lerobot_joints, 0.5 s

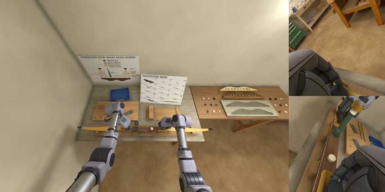R joints 12 -2 81 34 -84 -76, 462 -159 113, -1 -1 -100, 26 97 -1, 23, tips 13 28 124, 22 67 126, 5 64 124, -11 40 61, -27 38 56. L joints 30 -5 53 26 -103 -123, 464 153 113, 1 0 -100, 61 79 0, 23, tips 15 -28 124, 22 -67 125, 5 -66 124, -11 -40 62, -27 -37 56. Torso joints 719. Base. Head 0 58. Camera 229 0 968, 53 0 -85, 0 -100 0
{"right_j1.pos": 11.6, "right_j2.pos": -1.6, "right_j3.pos": 81.1, "right_j4.pos": 33.7, "right_j5.pos": -83.5, "right_j6.pos": -76.0, "right_grip.pos": 24, "right_thumb_x.pos": 13.2, "right_thumb_y.pos": 27.6, "right_thumb_z.pos": 123.8, "right_index_x.pos": 22.2, "right_index_y.pos": 66.8, "right_index_z.pos": 125.6, "right_middle_x.pos": 5.0, "right_middle_y.pos": 64.0, "right_middle_z.pos": 124.1, "right_ring_x.pos": -11.4, "right_ring_y.pos": 40.0, "right_ring_z.pos": 60.8, "right_little_x.pos": -27.1, "right_little_y.pos": 37.5, "right_little_z.pos": 55.7, "left_j1.pos": 29.8, "left_j2.pos": -5.2, "left_j3.pos": 52.8, "left_j4.pos": 26.2, "left_j5.pos": -103.3, "left_j6.pos": -123.0, "left_grip.pos": 24, "left_thumb_x.pos": 15.2, "left_thumb_y.pos": -28.1, "left_thumb_z.pos": 123.7, "left_index_x.pos": 22.3, "left_index_y.pos": -66.8, "left_index_z.pos": 124.9, "left_middle_x.pos": 5.0, "left_middle_y.pos": -65.6, "left_middle_z.pos": 124.4, "left_ring_x.pos": -11.4, "left_ring_y.pos": -40.1, "left_ring_z.pos": 61.9, "left_little_x.pos": -27.1, "left_little_y.pos": -37.4, "left_little_z.pos": 55.6, "t1.pos": 718.7, "forward.pos": 0.0, "left.pos": 0.0, "turn_left.pos": 0.0, "pan.pos": 0.0, "tilt.pos": 57.9}

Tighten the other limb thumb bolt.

{"right_j1.pos": 4.5, "right_j2.pos": -4.4, "right_j3.pos": 88.9, "right_j4.pos": 25.2, "right_j5.pos": -70.7, "right_j6.pos": -54.8, "right_grip.pos": 27, "right_thumb_x.pos": 13.1, "right_thumb_y.pos": 27.0, "right_thumb_z.pos": 123.8, "right_index_x.pos": 22.3, "right_index_y.pos": 69.5, "right_index_z.pos": 125.4, "right_middle_x.pos": 5.0, "right_middle_y.pos": 66.6, "right_middle_z.pos": 124.3, "right_ring_x.pos": -11.4, "right_ring_y.pos": 40.0, "right_ring_z.pos": 62.7, "right_little_x.pos": -27.1, "right_little_y.pos": 37.5, "right_little_z.pos": 57.0, "left_j1.pos": 37.9, "left_j2.pos": -8.8, "left_j3.pos": 36.5, "left_j4.pos": 13.9, "left_j5.pos": -105.1, "left_j6.pos": -144.7, "left_grip.pos": 28, "left_thumb_x.pos": 15.7, "left_thumb_y.pos": -25.9, "left_thumb_z.pos": 123.4, "left_index_x.pos": 22.4, "left_index_y.pos": -68.9, "left_index_z.pos": 125.0, "left_middle_x.pos": 5.0, "left_middle_y.pos": -66.7, "left_middle_z.pos": 124.5, "left_ring_x.pos": -11.4, "left_ring_y.pos": -40.1, "left_ring_z.pos": 63.8, "left_little_x.pos": -27.0, "left_little_y.pos": -37.4, "left_little_z.pos": 56.2, "t1.pos": 718.7, "forward.pos": -0.1, "left.pos": 0.0, "turn_left.pos": 0.0, "pan.pos": 0.0, "tilt.pos": 57.9}
